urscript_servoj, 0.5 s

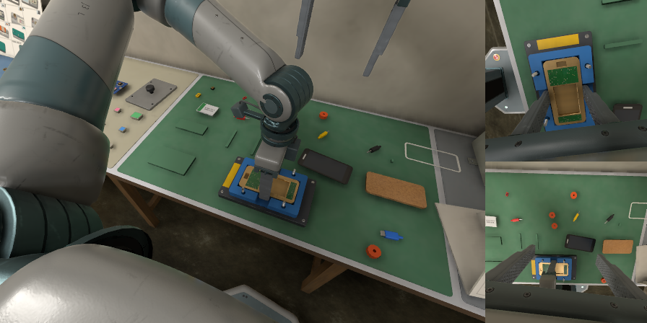R joints 115 1 -91 72 114 -97 72, 596 92 279, 0 0 -100, 0 -100 0, 128. L joints 109 32 -115 135 91 -68 17, 419 126 36, 0 0 -100, 99 12 0, 68. Torso joints 577. Base. Camera 121 38 512, 54 30 -79, 48 -88 0
servoj([2.0026, 0.0220, -1.5958, 1.2616, 1.9851, -1.6852, 1.2590]) # right
rq_move(0) # right
servoj([1.9012, 0.5542, -2.0060, 2.3566, 1.5884, -1.1946, 0.2899]) # left
rq_move(119) # left
set_torso([0.577])
set_base([0.000, 0.000, 0.0000])

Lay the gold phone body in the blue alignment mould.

servoj([1.8840, 0.5516, -2.0156, 2.3580, 1.5620, -1.1900, 0.3002]) # left
rq_move(129) # left
set_base([0.000, 0.000, -0.0002])
